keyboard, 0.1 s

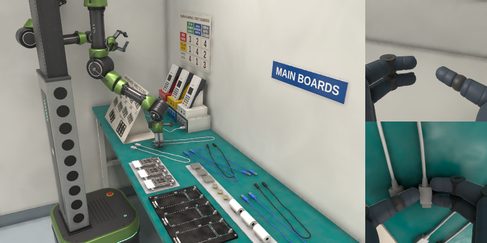R -127 756 1532, 0 100 0, 21 0 -98, 12, tips 0 -16 130, 12 13 131, -12 13 131. L -342 294 2093, 82 -19 54, 16 98 10, 23, tips 0 20 130, 12 -20 130, -12 -19 130. Base. Camera 1557, 0 38 93, 100 0 0

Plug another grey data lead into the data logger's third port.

R> x12 thumb 0 2 -1 L> x1
